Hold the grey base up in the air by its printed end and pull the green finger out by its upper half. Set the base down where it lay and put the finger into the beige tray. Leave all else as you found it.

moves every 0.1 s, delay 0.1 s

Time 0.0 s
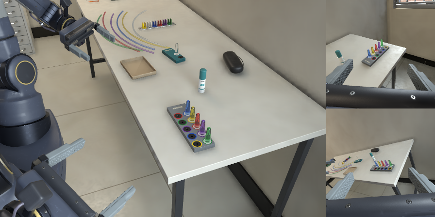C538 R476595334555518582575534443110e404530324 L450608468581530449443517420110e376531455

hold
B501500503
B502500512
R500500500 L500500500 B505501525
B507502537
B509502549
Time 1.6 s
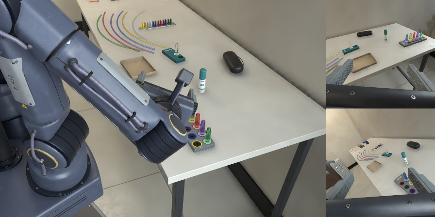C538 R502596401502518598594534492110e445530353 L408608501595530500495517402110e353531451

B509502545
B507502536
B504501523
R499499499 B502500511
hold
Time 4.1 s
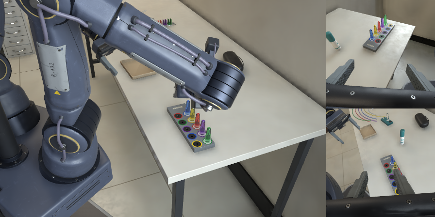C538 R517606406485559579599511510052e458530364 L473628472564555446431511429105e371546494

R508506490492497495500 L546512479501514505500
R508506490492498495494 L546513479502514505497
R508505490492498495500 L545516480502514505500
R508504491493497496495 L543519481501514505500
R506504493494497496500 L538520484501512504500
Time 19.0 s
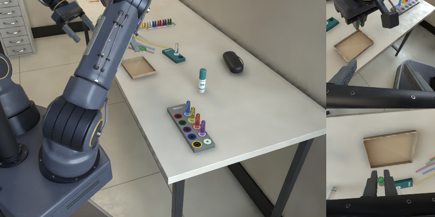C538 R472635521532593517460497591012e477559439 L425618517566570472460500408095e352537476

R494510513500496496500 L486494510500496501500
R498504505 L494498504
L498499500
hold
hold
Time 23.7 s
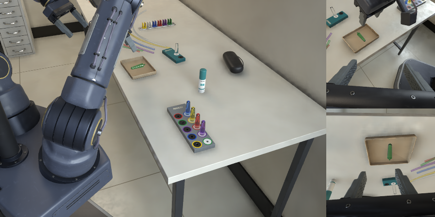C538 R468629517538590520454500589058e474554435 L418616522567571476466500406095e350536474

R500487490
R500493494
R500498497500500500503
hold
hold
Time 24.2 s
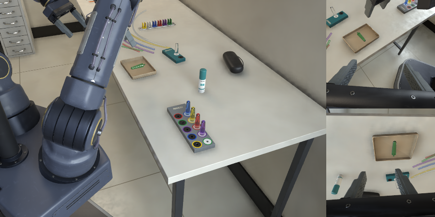C538 R468623512538590520454500589058e475550430 L418616522567571476466500406095e350536474

hold
hold
hold
hold
hold
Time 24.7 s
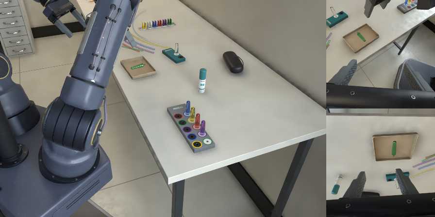C538 R469623512538590520454500589061e475550430 L418616522567571476466500406095e350536474

hold
hold
hold
hold
hold
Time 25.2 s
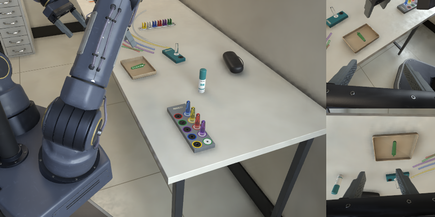C538 R469623512538590520454500589061e475550430 L418616522567571476466500406095e350536474

done
